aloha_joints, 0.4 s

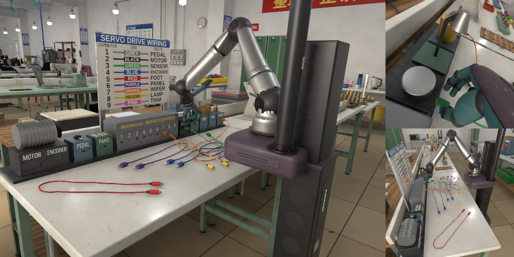R joints 24 41 28 101 104 -57 -32, 572 -134 82, 27 0 -96, -5 -100 -1, 26, tips 15 27 124, 24 71 126, 6 66 125, -10 40 65, -22 40 59. Torso joints 649. Base. Camera -345 893 403, 63 -74 -25, -75 -66 4
[0.419, 0.720, 0.497, 1.760, 1.821, -0.993, -0.559, 0.28, 0.015, 0.027, 0.124, 0.024, 0.071, 0.126, 0.006, 0.066, 0.125, -0.010, 0.040, 0.065, -0.022, 0.040, 0.059, 0.649, 0.000, 0.000, 0.000]

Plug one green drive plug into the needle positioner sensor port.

[0.459, 0.574, 0.498, 1.947, 1.744, -0.897, -0.455, 0.26, 0.015, 0.027, 0.124, 0.024, 0.067, 0.126, 0.006, 0.066, 0.125, -0.010, 0.040, 0.066, -0.022, 0.040, 0.059, 0.649, 0.000, 0.000, 0.000]
